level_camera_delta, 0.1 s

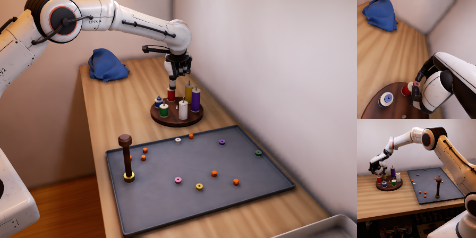R -21 514 1087, 0 100 3, 1 -3 100, 5, tips 24 47 154, 25 84 156, 9 64 89, -14 60 80, -31 60 72. Base. Camera 603, 0 53 85, 100 -1 0

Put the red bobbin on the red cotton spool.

R500505500500500500495t501505498i500496498m500500500r500500500l501500500 B500500500
